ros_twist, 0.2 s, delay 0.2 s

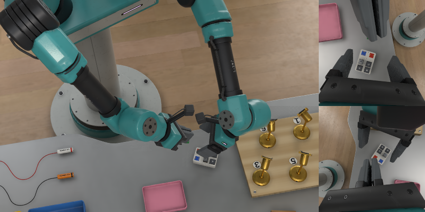R 700 -22 118, 17 67 -72, 99 -12 11, 5. L 731 27 85, -36 -51 -78, -75 65 -8, 80. Camera 1292 -445 1398, -47 27 -84, 54 84 -3

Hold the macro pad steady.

right_twist: {linear: {x: 0.016, y: -0.003, z: -0.050}, angular: {x: -0.19, y: 0.22, z: -0.29}}
right_gripper: {position: 0.000}
left_twist: {linear: {x: 0.018, y: 0.002, z: -0.030}, angular: {x: 0.29, y: -0.13, z: -0.21}}
left_gripper: {position: 0.079}
